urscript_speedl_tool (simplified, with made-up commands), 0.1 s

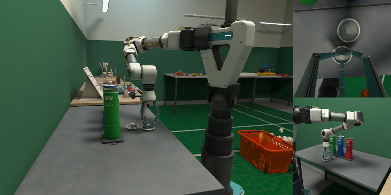R 12 357 968, 0 100 0, 35 0 94, 12, tips 0 -12 199, 10 6 200, -12 6 200. Base. Camera 374, 0 20 98, 100 -2 0

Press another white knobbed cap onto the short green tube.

speedl(in_tool([0.004, 0.000, -0.013, 0.00, 0.00, 0.00]), a=5)
rq_move(255)
set_thumb([0.000, 0.021, -0.003])
set_index([-0.015, -0.014, -0.005])
set_middle([0.022, -0.016, -0.003])
set_base([0.000, 0.000, 0.00])
